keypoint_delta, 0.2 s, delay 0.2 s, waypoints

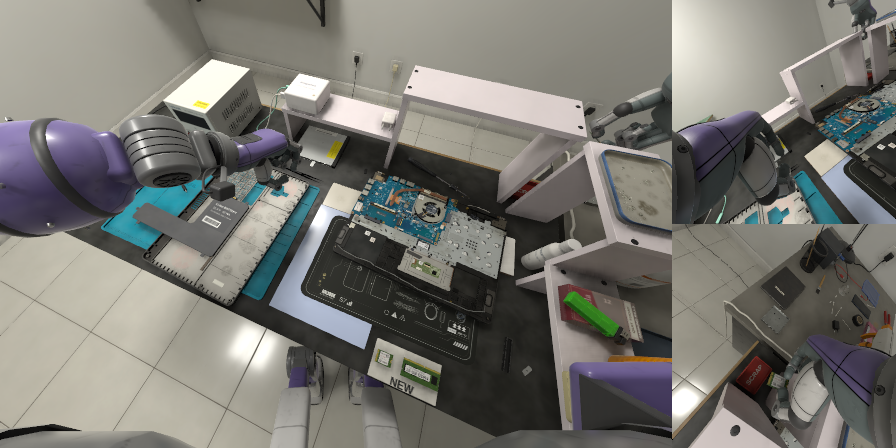R 502 317 337, -47 88 6, 84 46 -30, 7, tips 18 32 106, 18 63 108, 6 44 69, -10 41 61. L -93 368 300, 28 96 10, -55 24 -80, 5, tips 17 -32 106, 18 -62 107, 7 -43 74, -10 -40 66. Base. Head 0 63. Camera 501, 0 89 45, 100 0 0

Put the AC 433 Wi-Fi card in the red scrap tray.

R499590494508503510496497514t500504498i501496498m500500500r500500499 L499500500504499503499502496t500499499i500500500m500500500r500500501 B500500500 E500500
